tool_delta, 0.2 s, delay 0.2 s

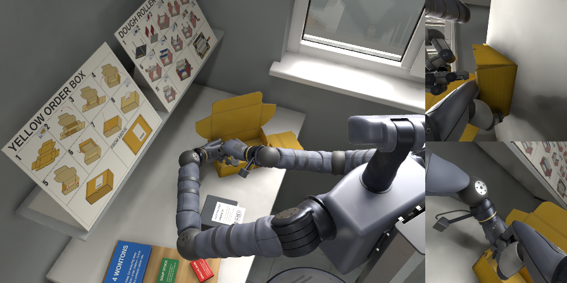R 35 1193 931, -36 91 19, -68 -40 62, 0, tips 21 44 81, 17 48 124, 6 43 75, -10 40 66, -22 39 60. L -1 1254 1026, -13 64 76, -99 -1 -16, 17, tips 15 -31 124, 21 -62 126, 4 -62 125, -13 -62 122, -27 -65 109. Base. Camera 1286, 0 76 65, 100 0 0

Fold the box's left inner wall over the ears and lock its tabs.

R499501510500500500500t500501501i500500500m500500500r500500500l500500500 L511500509500497501497t500498500i500500500r500500500l500500500 B500500500
